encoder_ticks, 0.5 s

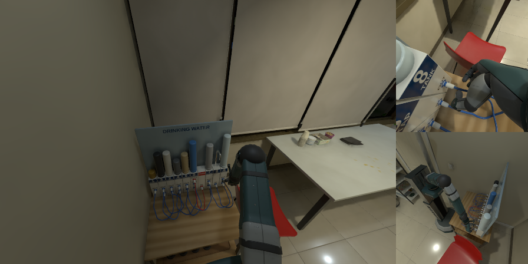R joints 21 59 99 -1 87, 618 -174 905, 48 46 -74, -2 -84 -54, 17, tips 17 25 106, 17 69 108, 6 44 74. Torso joints 802. Camera 28 156 1775, 83 -16 -54, -19 -98 0
2284,2717,3175,2032,3038,17,17,25,106,17,69,108,6,44,74,802

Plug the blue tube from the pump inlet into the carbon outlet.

2281,2736,3164,2024,3040,17,17,25,106,17,69,108,6,44,74,802
